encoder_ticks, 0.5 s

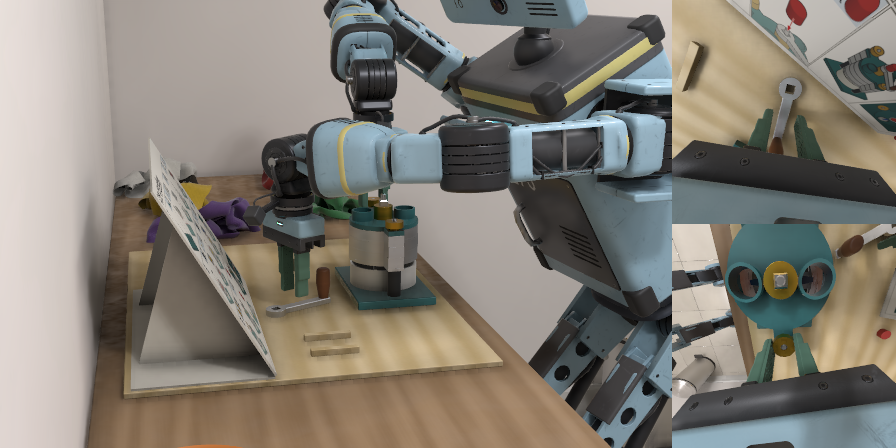R joints 159 18 -118 115 121 -65 168, 405 -53 152, 0 0 -100, 100 3 0, 27. L joints 121 15 -97 73 94 -84 -107, 588 64 50, 0 0 -100, 27 -96 0, 31. Torso joints 371. Base. Camera 1023 1486 536, -33 -91 -25, -94 34 -1
3853,2253,710,3352,3422,1307,3964,27,3430,2214,943,2875,3116,1090,836,31,371,0,0,2048

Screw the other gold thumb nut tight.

3854,2255,709,3355,3418,1312,3967,39,3430,2214,943,2875,3116,1090,836,31,371,0,0,2048
